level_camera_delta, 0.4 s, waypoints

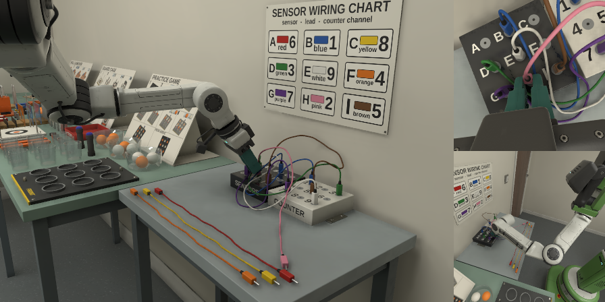R 72 341 1013, 51 84 20, 37 0 -93, 11. Base. Camera 418, 0 28 96, 100 0 0

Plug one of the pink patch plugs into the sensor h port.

R499519500500500500489
